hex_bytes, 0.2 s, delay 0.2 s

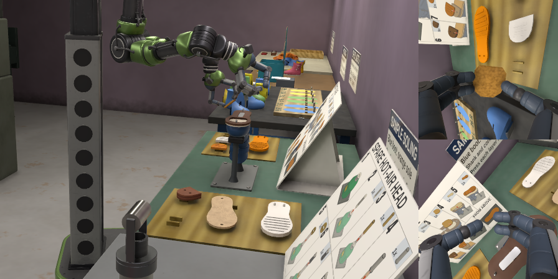R 176 255 1488, 62 71 -34, -73 36 -59, 16, tips 0 -17 129, 12 16 131, -12 16 131. L 105 398 1981, 61 75 -25, -71 66 25, 40, tips 0 29 129, 12 -28 131, -12 -29 131. Base. Camera 1305, 1 27 96, 100 -5 0

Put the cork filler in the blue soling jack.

800800800800800800E0C8008008008008008008008008007F67C87AD83F7E48DACC5800800800800800800800800800800800800
